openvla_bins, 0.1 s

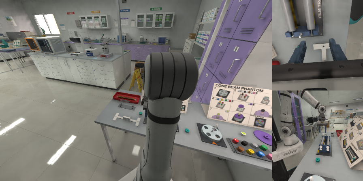R 84 164 697, 1 83 56, -28 54 -80, 52. Base. Camera 638, 0 -83 -55

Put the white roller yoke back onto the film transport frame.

109 126 131 128 128 128 120 128 128 128
